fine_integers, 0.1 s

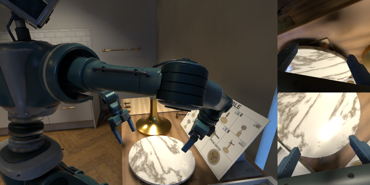R 309 -504 150, -2 43 -90, 100 4 0, 100. L 285 -205 85, 2 -42 -91, 100 2 1, 100. Base. Camera -228 -621 559, 79 51 -35, 53 -84 -4
30889,-50434,14990,-19360,-20099,-4325,10009,28539,-20514,8540,19537,19930,-4203,9993,0,0,0

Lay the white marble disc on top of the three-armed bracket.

30221,-52134,12990,-19347,-20105,-4335,10009,28301,-20668,8541,19541,19931,-4201,9993,4,11,-2
